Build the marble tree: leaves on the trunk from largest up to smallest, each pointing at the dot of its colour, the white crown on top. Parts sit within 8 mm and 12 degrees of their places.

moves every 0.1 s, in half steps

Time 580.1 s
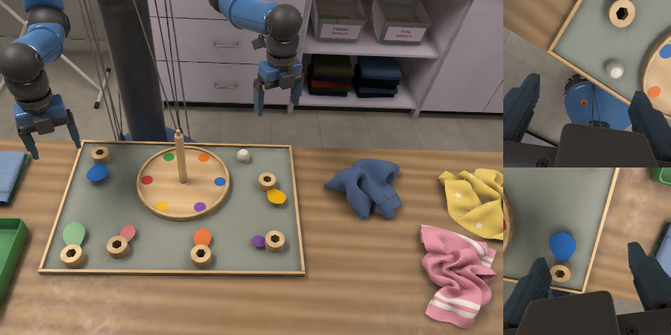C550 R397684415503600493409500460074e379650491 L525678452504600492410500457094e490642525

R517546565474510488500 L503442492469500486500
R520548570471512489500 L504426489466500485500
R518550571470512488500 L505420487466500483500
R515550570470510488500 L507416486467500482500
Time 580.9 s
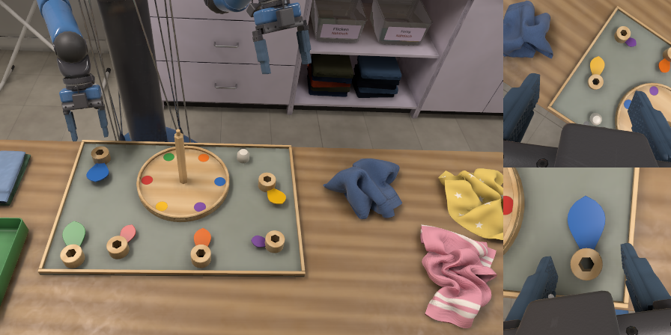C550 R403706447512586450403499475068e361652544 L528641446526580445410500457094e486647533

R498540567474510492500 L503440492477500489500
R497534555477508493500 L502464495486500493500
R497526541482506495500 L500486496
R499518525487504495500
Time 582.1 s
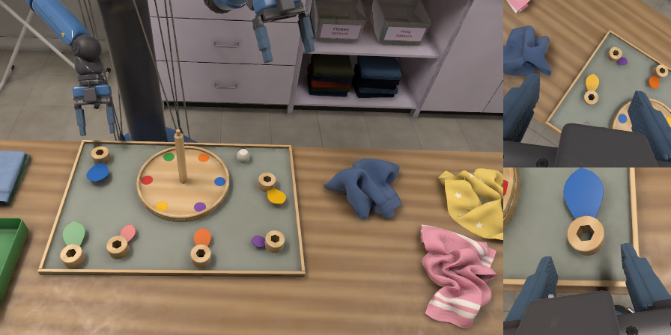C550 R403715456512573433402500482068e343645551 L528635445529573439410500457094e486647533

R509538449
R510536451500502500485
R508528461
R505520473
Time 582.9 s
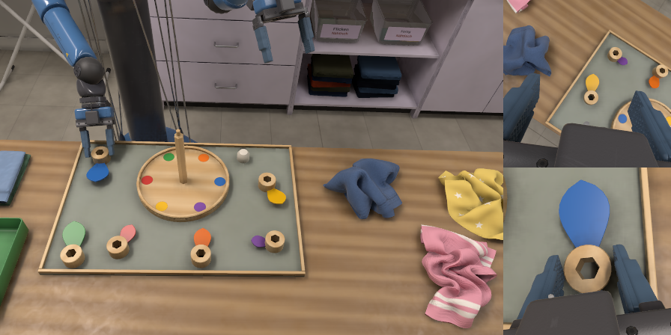C550 R405724445512573433401500483048e355651545 L528635445529573439410500457094e486647533

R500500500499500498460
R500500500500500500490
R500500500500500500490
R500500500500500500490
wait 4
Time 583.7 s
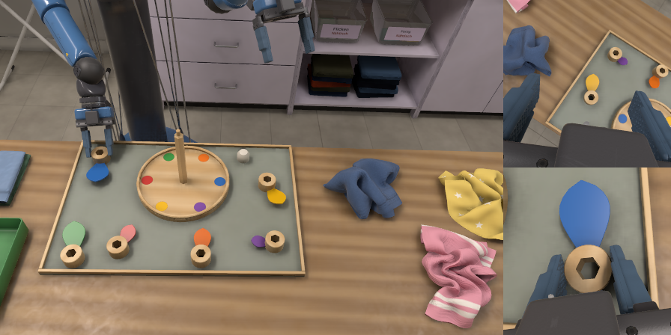C550 R405724445512573433401500483047e355651545 L528635445529574439410500457094e486647533

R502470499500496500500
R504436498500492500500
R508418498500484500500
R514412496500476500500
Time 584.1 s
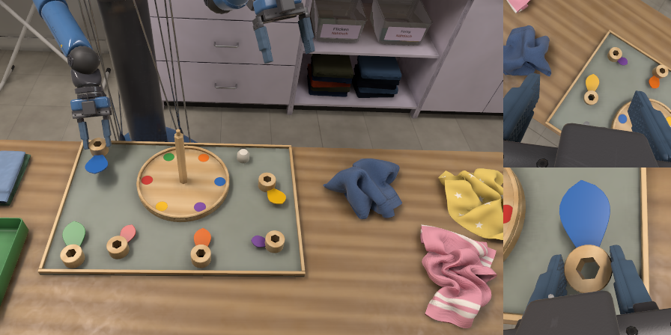C550 R406712445516573434403500476047e354649548 L528635445529574439410500457094e486647533

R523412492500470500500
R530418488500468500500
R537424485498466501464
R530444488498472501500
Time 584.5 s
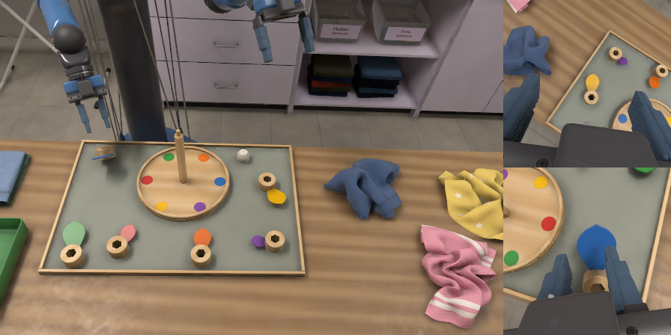C550 R412694442531573440411500454037e358650549 L528635445529573439410500457094e486647533

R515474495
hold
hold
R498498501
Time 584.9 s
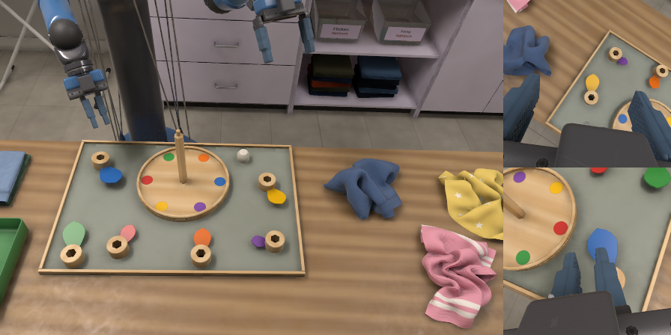C550 R414691442535573441414500449011e359650548 L528635445529574439410500457094e486647533

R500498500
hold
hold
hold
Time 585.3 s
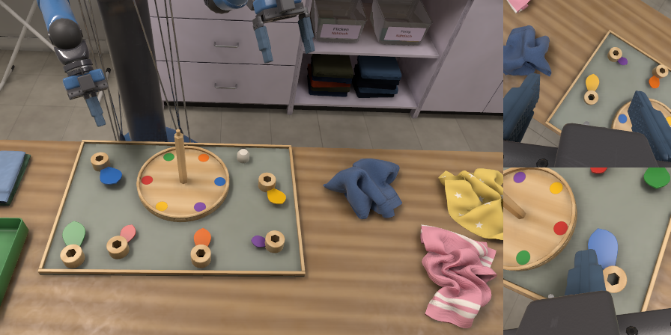C550 R414690442535573441414500449000e359650548 L528635445529574439410500457094e486647533

hold
R495508504500510500540
R490520511503520501540
R483538521505526502540
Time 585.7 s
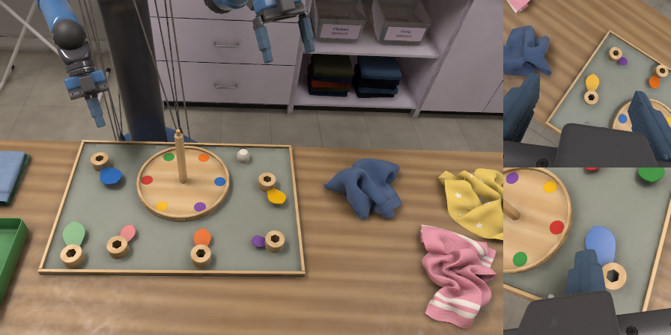C550 R414692442532573440411500453000e357650548 L528635445529574439410500457094e486647533

R478554528505530502540
R477562531503530501540
R475562532500528500540
R476556529497526499532
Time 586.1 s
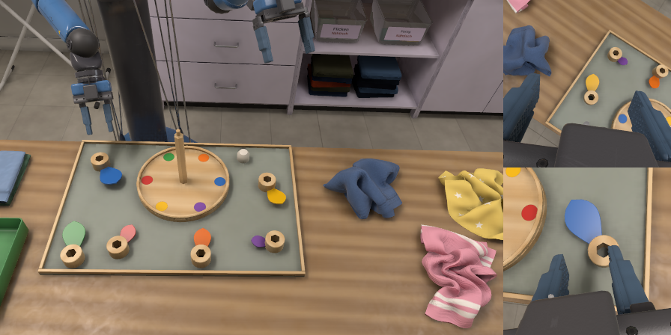C550 R408706449516575436403500476051e350648549 L528635445529574439410500457094e486647533

R478548524497522499500
R484534517497518499500
R491522509497514499500
hold
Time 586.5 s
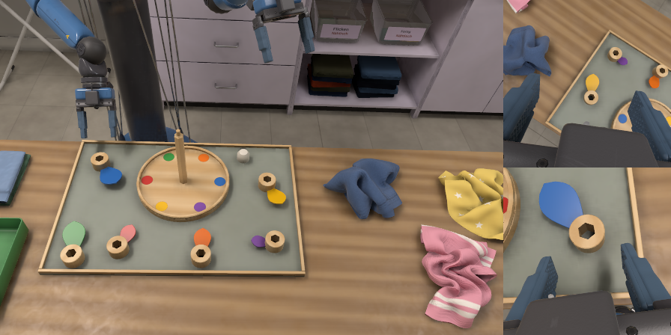C550 R405713453507574433401500489068e346648547 L528635445529574439410500457094e486647533

R500502500
hold
hold
R502516477
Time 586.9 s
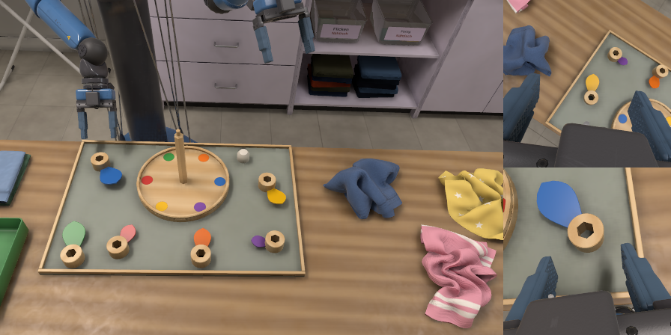C550 R405714452507574433400500490068e346648546 L528635445529574439410500457094e486647533

R504534452
R506538446
R505532454498500501485
R504524465
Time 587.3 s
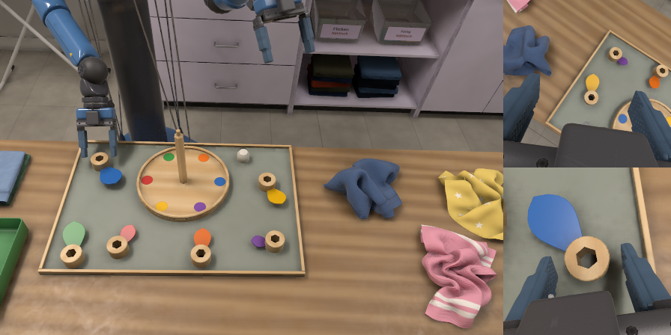C550 R406722441506573432400500491068e356651542 L528635445529574439410500457094e486647533

R502516477
R500508491
hold
hold
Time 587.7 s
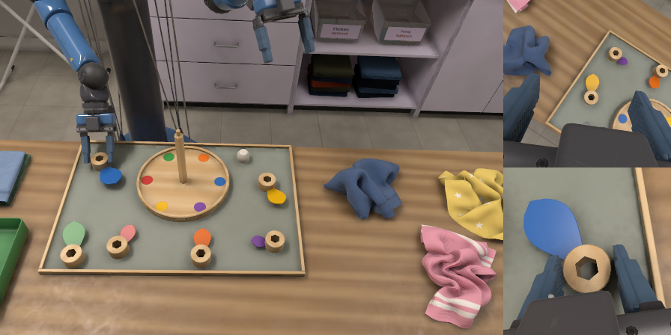C550 R406724439506573432400500491053e358652540 L528635445529574439410500457094e486647533

R500500500500500500460
R502500499500500500460
R502500499500500500490
R500500500500500500490
R500500500500500500490
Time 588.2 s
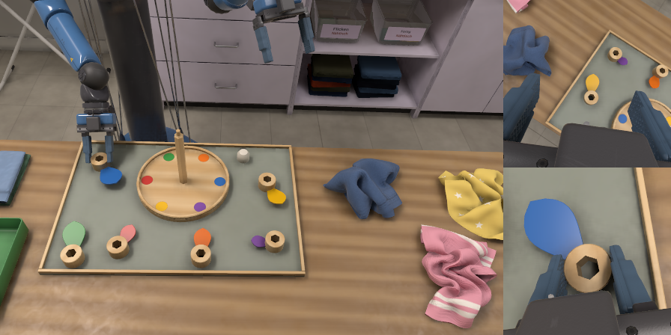C550 R406724439506573432400500491046e358652540 L528635445529574439410500457094e486647533

hold
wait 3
R502466499502494499500
R506432495502488499500
R515412489500480500500
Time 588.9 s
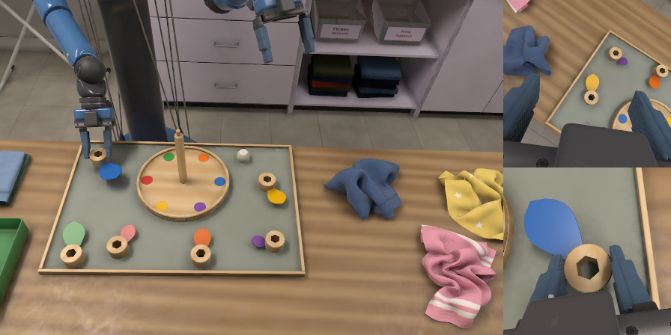C550 R407719439509573433401500488046e358652542 L528635445529574439410500457094e486647533

R522404485498472501500
R535400481499468498500
R545402479500464500500
R558408477498462501500
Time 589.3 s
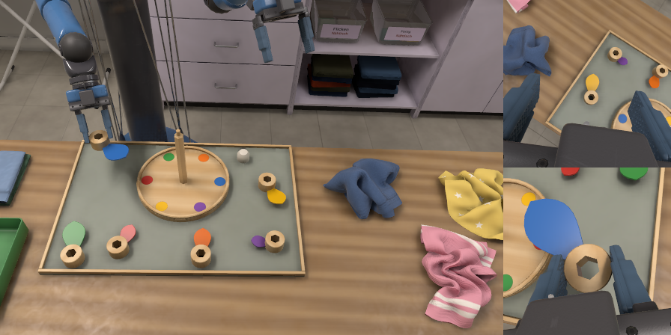C550 R414695435525573437407500463046e360652542 L528635445529573439410500457094e486647533

R567414477500462500500
R577422479500464500500
R585430482499464498500
R592442483499464498500
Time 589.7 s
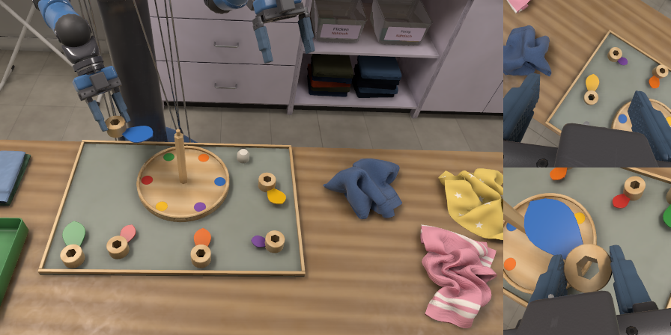C550 R430678430542573446421500439046e367655529 L528635445529574439410500457094e486647533

R597450485500466500500
R601464490500468500500
R602476492500472500500
R591488492500476500500
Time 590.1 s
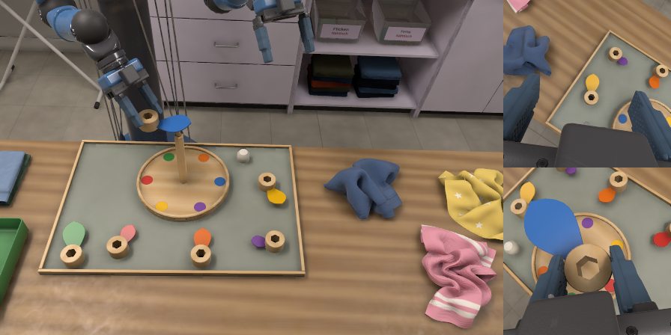C550 R453670427553573457438500422046e378655513 L528635445529574439410500457094e486647533

R577494495502480499500
R556500496501486497500
R539502497499490498500
R519502498
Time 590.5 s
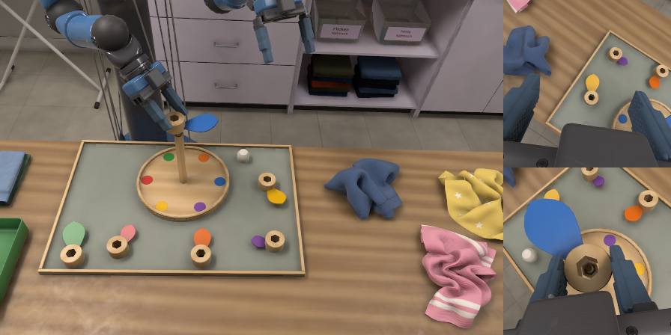C550 R466670426558573464448500415046e384653506 L528635445529574439410500457094e486647533

hold
hold
hold
hold
R501506502
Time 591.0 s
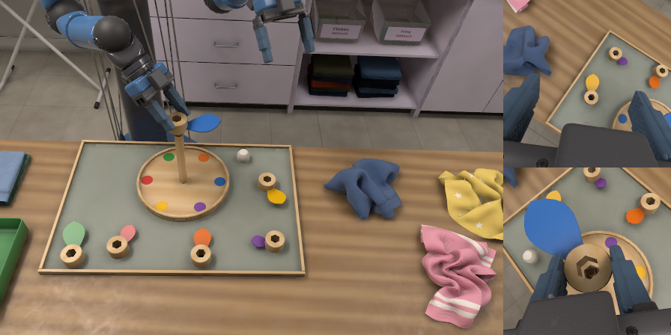C550 R467669426559573464448500415046e385653505 L528635445529574439410500457094e486647533

R501516502500502500500
R500524500
R500526500
R498526501
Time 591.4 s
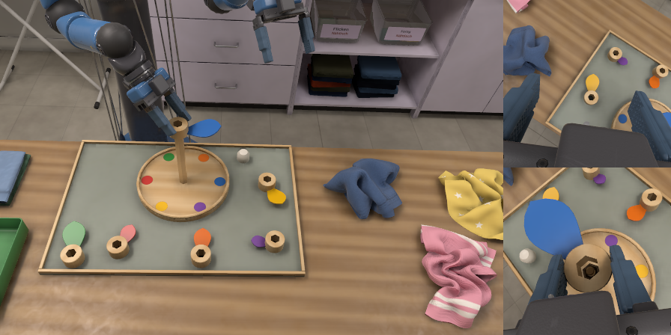C550 R467674426558573464447500415046e384653507 L528635445529574439410500457094e486647533

R498528501
R500542500
R501560502
R500578500
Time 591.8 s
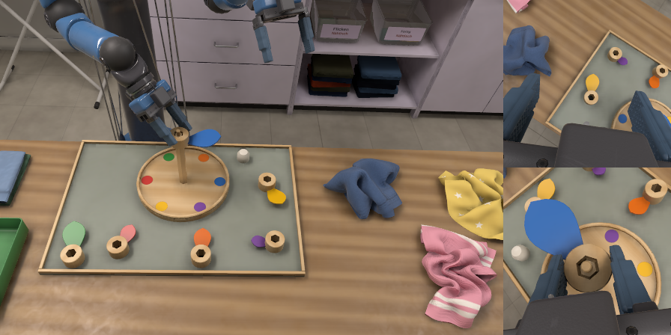C550 R467684426558573464447500415046e383654508 L528635445529573439410500457094e486647533

R500592500
R500598500
R500596500
R500590500
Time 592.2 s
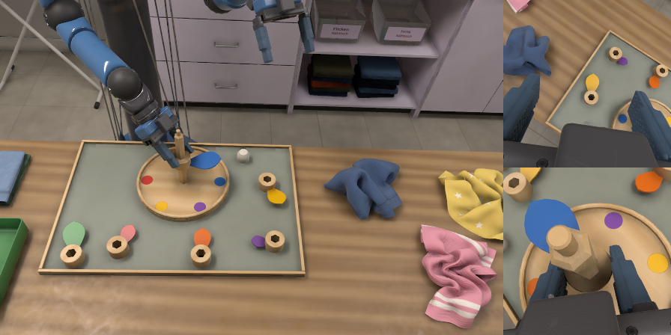C550 R467705426558573464447500415046e382654509 L528635445529574439410500457094e486647533

R500582500
R498564501
R498544501501500502522
R501522502
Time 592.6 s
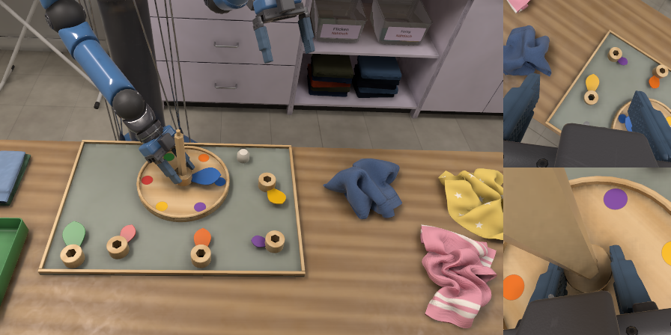C550 R467720426558573464447500415046e384653506 L528635445529574439410500457094e486647533

R501504502
hold
hold
hold
hold
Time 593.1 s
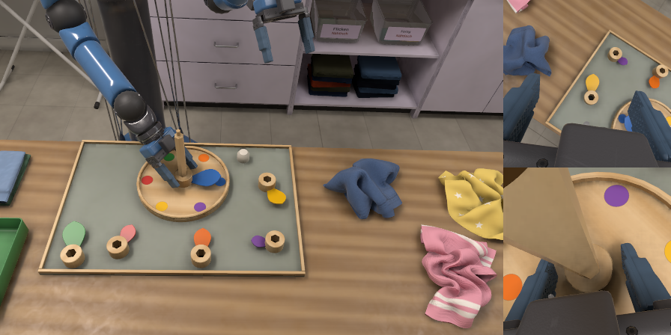C550 R467721426558573464447500415068e384653506 L528635445529574439410500457094e486647533

hold
R480478509500502500500
R458456518500506500500
R436448519499514498500
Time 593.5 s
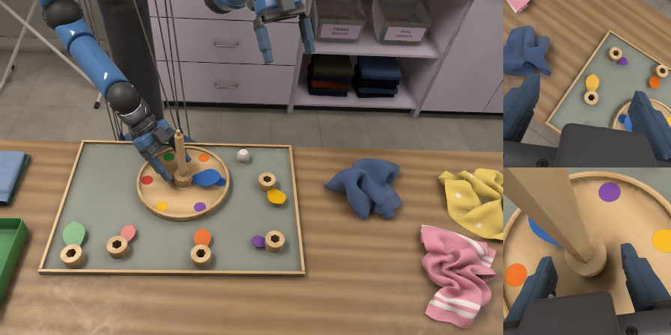C550 R461714429557573462444500417068e380654511 L528635445529574439410500457094e486647533

R421446511499520498500
R410452501500526500500
R404460492500530500500
R400468485500532500500
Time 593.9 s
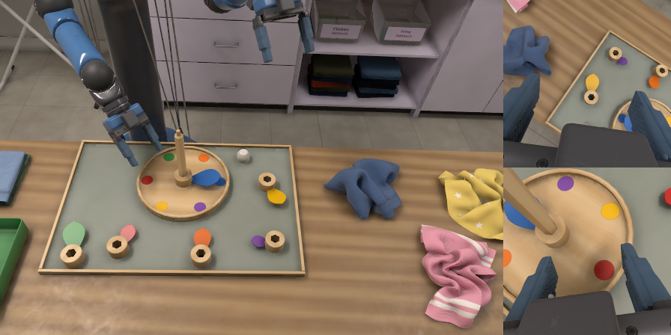C550 R441704429549573452429500429068e371655523 L528635445529573439410500457094e486647533

R399474479500532500500
R399478477498532501500
R396480476498532501500
R395482474500532500500
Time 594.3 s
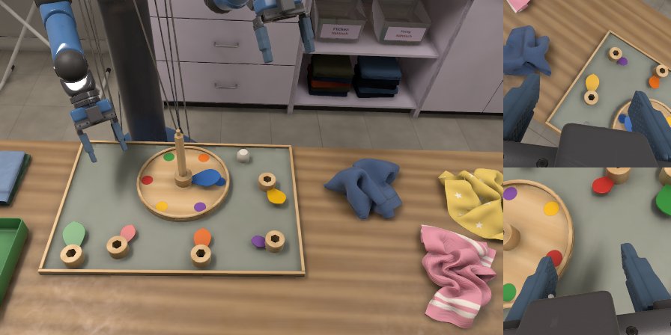C550 R419699424536573441415500448068e367655532 L528635445529574439410500457094e486647533

R394484472500532500500
R395486470498532501500
R395488470498532501500
R395490470501530502500
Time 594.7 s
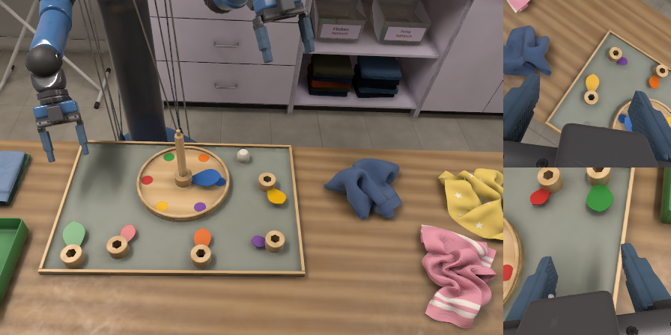C550 R399697419523572435406500467068e369654536 L528635445529573439410500457094e486647533

R395490470501530502500
R397490469500530500500
R395492470500530500500
R398494471501530502500
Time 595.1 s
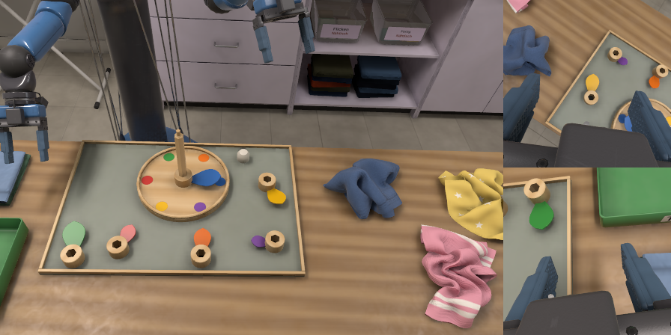C550 R373694412507573432400500490068e372655533 L528635445529574439410500457094e486647533

R404494470501528502500
R423494477503524501500
R447494485503518501500
R472498493500510500500
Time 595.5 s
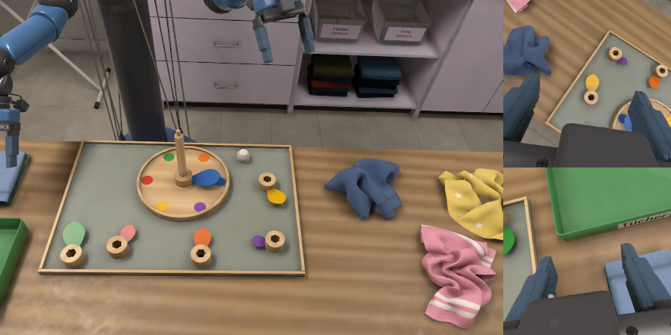C550 R359693408496574432400500506068e373655527 L528635445529574439410500457094e486647533

hold
hold
hold
hold
hold
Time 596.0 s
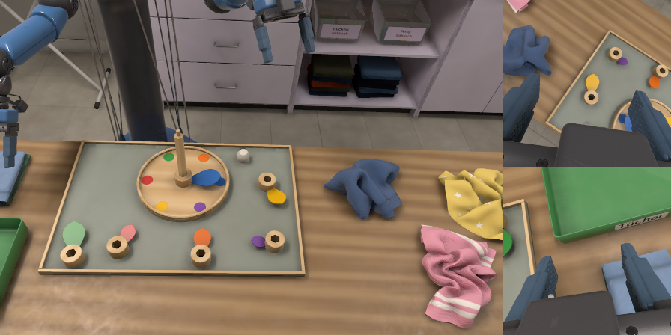C550 R358693408496573432400500507068e373655527 L528635445529574439410500457094e486647533

B503505500
B508514500
R503498501 B514524500
B519533500
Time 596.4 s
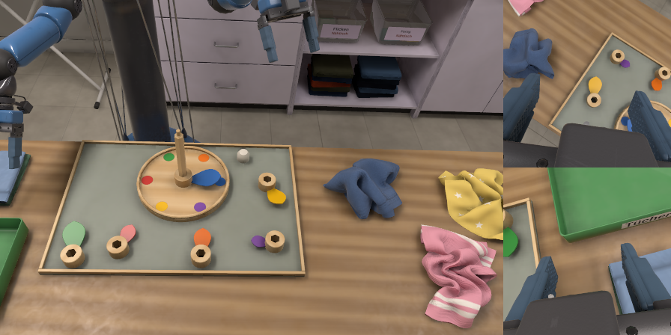C550 R363694407496573432400501506068e379655526 L532634445529573439410501457094e492647533

B524542500
B527548500
B530552500
B531555500
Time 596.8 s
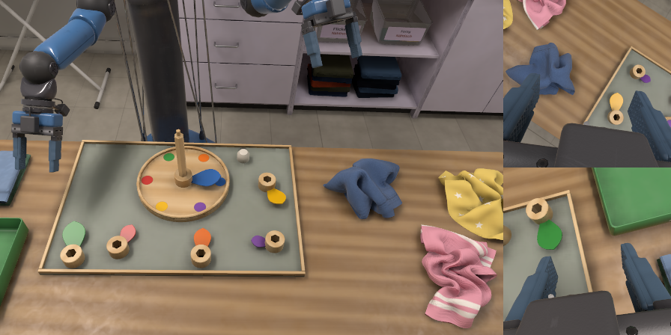C550 R388693406496573432400500506068e402655524 L558635443529574439410500457094e516647531

B532556500
B531555500
B531554500
B529550500
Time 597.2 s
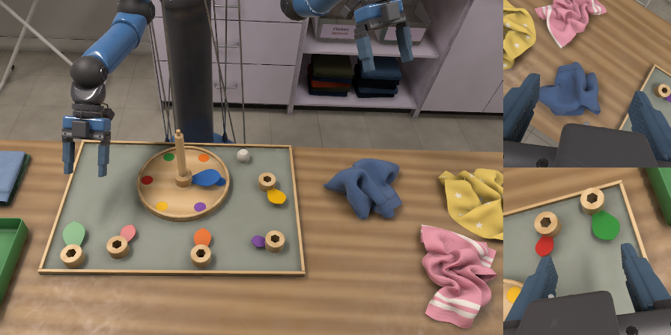C550 R416693403496573432400500507068e431655522 L586635441529574439410500457094e544647529

B525544500
B521537500
B517530500
B512520500
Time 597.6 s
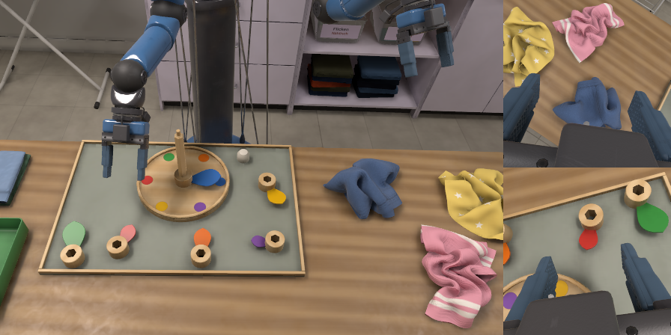C550 R435693402495573432400500507068e451655521 L606636439528574439410499457094e564647527

B505510500
hold
hold
hold
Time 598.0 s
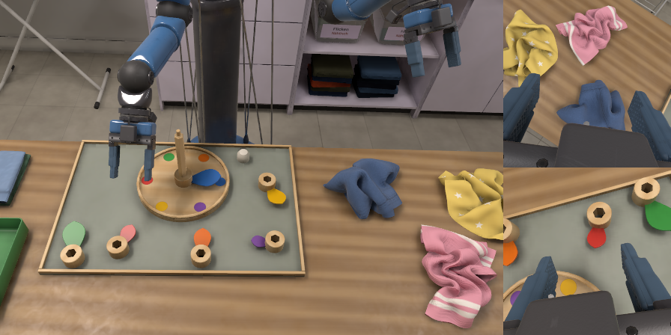C550 R439693402496573432400500507068e453655521 L609635439529574439410500457094e567647527

hold
hold
hold
R486512484500506500500 B500500500
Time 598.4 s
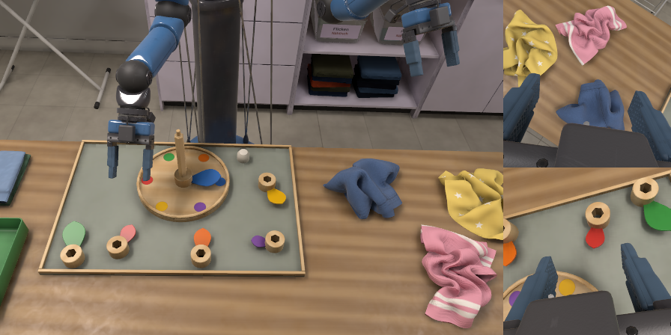C550 R439693402496573432400500506068e453655521 L609635439529574439410500457094e567647527

R463526469498514501500
R445536458498522501500
R436540453498526501500
R437542450500528500500
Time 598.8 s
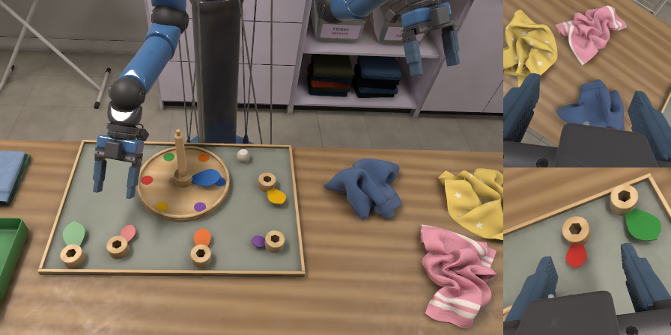C550 R428701393485572433402500521068e452655511 L608635439529573439410500457094e566647527

R440544448501528502500
R448542450501524502500
R454540453502518499500
R463534460502514499500
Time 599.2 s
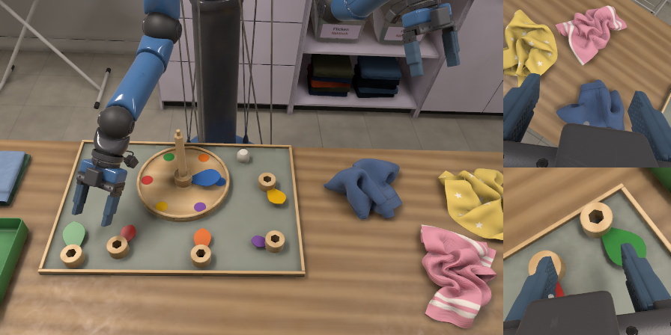C550 R416710382474573437408500538068e448653496 L609635439529574439410500457094e566647527

R477526469
R490514483500504500500
hold
hold
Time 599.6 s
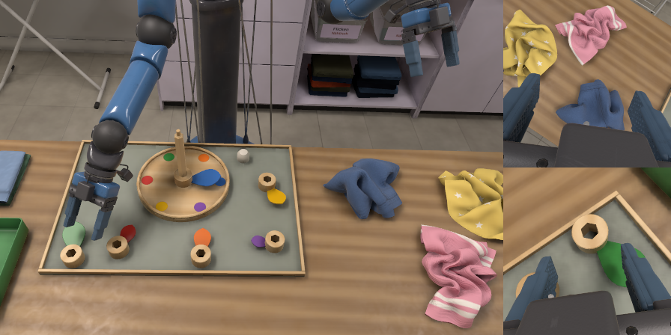C550 R413714378471573438409500542068e447652490 L608635439529574439410500457094e566647527

hold
hold
hold
R505496502498508501500
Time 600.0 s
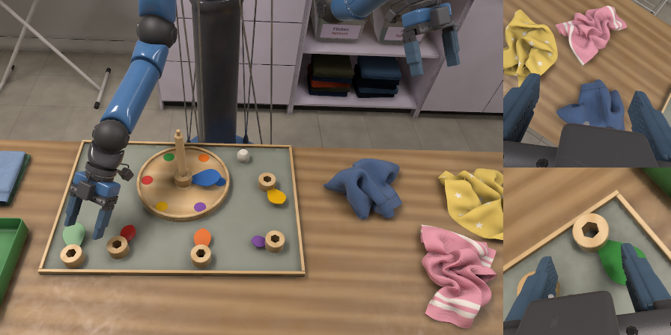C550 R413714378471573438409500542068e447652490 L609635439529574439410500457094e566647527

R511492506498516501500
R512492503498518501500
R509494500500518500500
R502502495502514499500
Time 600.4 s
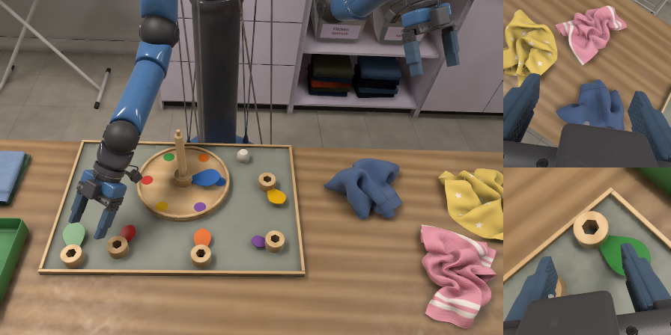C550 R415712378463572442415500553068e449652490 L609635439529574439410500457094e566647527

R493510490502510499500
hold
R496502497
hold
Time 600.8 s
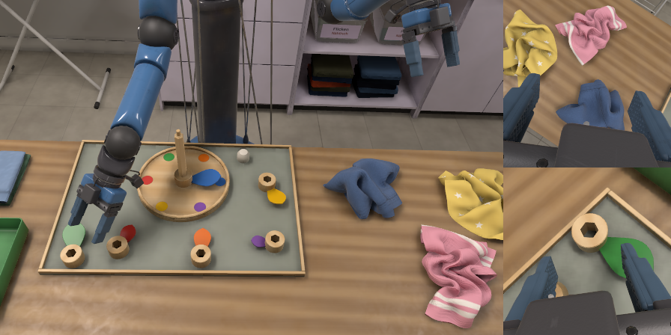C550 R414714377461573444418500557068e448651486 L609635439529574439410500457094e566647527

hold
hold
hold
R484518481
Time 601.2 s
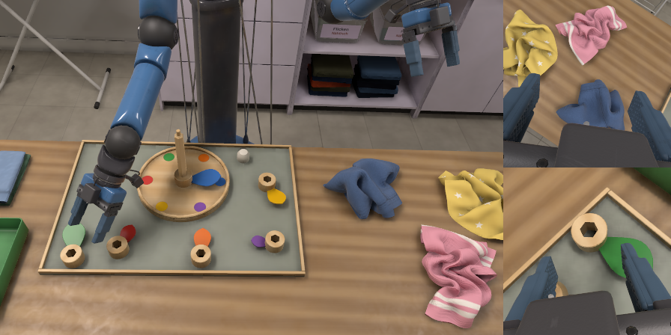C550 R414714377461573444418500557068e448651486 L609635439529574439410500457094e566647527

R469536462
R465538459
R472534464502500499485
R478524473
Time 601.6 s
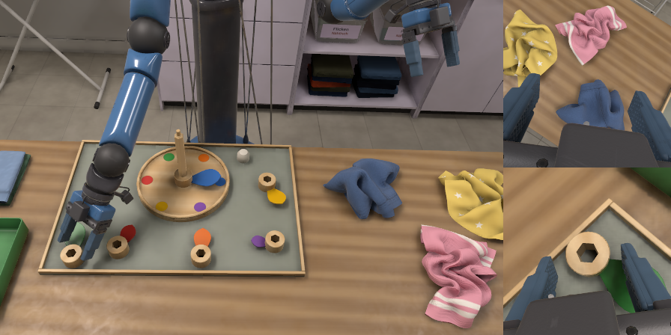C550 R407722369461573444418499557068e444644473 L608635439529574439410500457094e566647527

R487514482
hold
hold
R500498500
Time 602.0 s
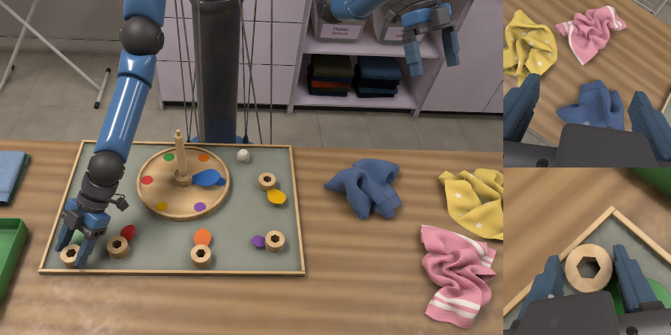C550 R406724367461573444418499557053e443641467 L609635439529574439410500457094e566647527

R500500500500500500460
R500500500500500500460
R500500500500500500490
R500500500500500500490
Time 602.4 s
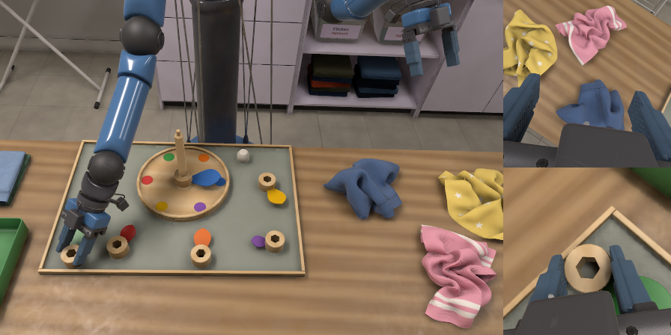C550 R406724366461573444418499557046e443641467 L609635439529574439410500457094e566647527

R500500500500500500490
hold
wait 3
R501478502500498500500
R505454506500496500500
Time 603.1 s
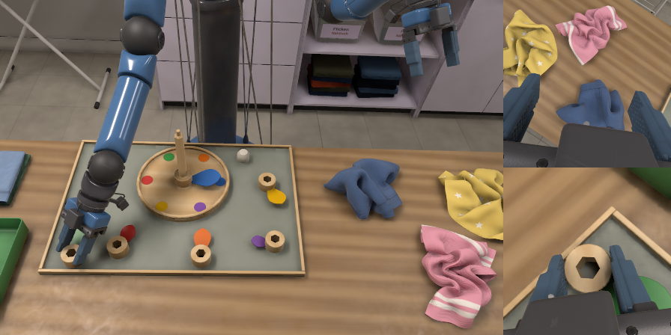C550 R406722367461574444417499556046e443642469 L609635439529574439410500457094e566647527

R515436517500494500500
R527426529500490500500
R539422541500490500500
R547422549498490501500
